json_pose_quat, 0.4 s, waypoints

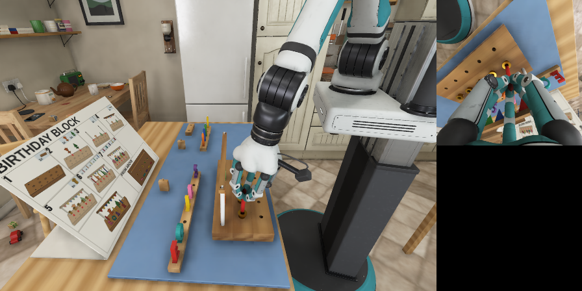R 356 456 126, 21 4 -98, 95 22 21, 7, tips 0 -10 147, 11 -4 147, 8 10 147, -6 10 148, -10 -3 149. Base. Camera 311 825 473, 25 -83 -51, -96 -27 -2
{"arm": {"position": [0.356, 0.456, 0.126], "rotation": [0.068, 0.619, 0.778, 0.082], "gripper": 0.007, "thumb": [0.000, -0.010, 0.147], "index": [0.011, -0.004, 0.147], "middle": [0.008, 0.010, 0.147], "ring": [-0.006, 0.010, 0.148], "little": [-0.010, -0.003, 0.149]}, "base": [0.000, 0.000, 0.000]}

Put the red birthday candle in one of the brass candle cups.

{"arm": {"position": [0.356, 0.455, 0.121], "rotation": [0.063, 0.616, 0.781, 0.080], "gripper": 0.000, "thumb": [0.000, -0.004, 0.145], "index": [0.007, -0.002, 0.145], "middle": [0.003, 0.004, 0.144], "ring": [-0.002, 0.002, 0.144], "little": [0.000, 0.000, 0.143]}}
